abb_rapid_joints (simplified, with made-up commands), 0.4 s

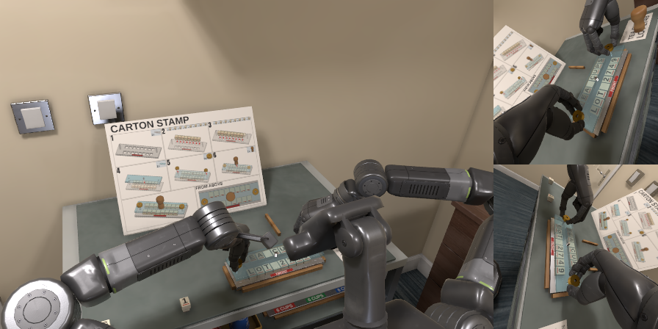R joints 159 53 -119 122 121 -50 1, 448 -121 57, 0 1 -100, 50 86 1, 16, tips 16 31 124, 24 61 126, 5 63 125, -10 41 58, -22 41 53. L joints 140 48 -91 127 93 -67 47, 448 83 60, 2 -1 -100, -79 61 -2, 16, tips 16 -31 124, 24 -62 126, 5 -62 125, -10 -41 58, -22 -41 52. Torso joints 93. Base. Camera -158 330 723, 78 -34 -52, -38 -93 4
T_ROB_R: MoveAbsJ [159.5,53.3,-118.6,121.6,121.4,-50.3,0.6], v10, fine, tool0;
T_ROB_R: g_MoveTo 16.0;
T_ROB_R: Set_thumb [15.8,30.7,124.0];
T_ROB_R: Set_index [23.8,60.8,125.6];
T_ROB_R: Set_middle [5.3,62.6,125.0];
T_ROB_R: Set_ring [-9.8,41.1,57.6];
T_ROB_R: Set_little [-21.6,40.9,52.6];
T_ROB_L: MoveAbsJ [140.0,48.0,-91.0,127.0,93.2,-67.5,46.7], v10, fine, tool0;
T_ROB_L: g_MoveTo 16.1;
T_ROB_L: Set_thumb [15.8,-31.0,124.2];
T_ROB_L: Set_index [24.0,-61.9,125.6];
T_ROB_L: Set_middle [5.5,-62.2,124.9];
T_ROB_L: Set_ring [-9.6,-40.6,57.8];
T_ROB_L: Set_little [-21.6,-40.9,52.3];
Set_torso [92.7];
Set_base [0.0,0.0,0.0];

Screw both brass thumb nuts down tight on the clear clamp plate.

T_ROB_R: MoveAbsJ [164.0,48.0,-116.6,130.4,95.3,-60.0,60.1], v100, fine, tool0;
T_ROB_R: g_MoveTo 1.4;
T_ROB_R: Set_thumb [16.8,53.7,116.0];
T_ROB_R: Set_index [22.2,48.8,121.4];
T_ROB_R: Set_middle [5.2,51.0,119.7];
T_ROB_R: Set_ring [-10.8,42.6,55.5];
T_ROB_R: Set_little [-21.6,41.7,50.9];
T_ROB_L: MoveAbsJ [129.0,49.3,-83.5,115.5,115.7,-65.7,-6.2], v150, fine, tool0;
T_ROB_L: g_MoveTo 1.4;
T_ROB_L: Set_thumb [17.0,-53.5,116.0];
T_ROB_L: Set_index [21.9,-49.5,121.1];
T_ROB_L: Set_middle [5.5,-51.9,120.7];
T_ROB_L: Set_ring [-10.0,-41.8,56.5];
T_ROB_L: Set_little [-21.4,-41.4,51.3];
Set_torso [91.8];
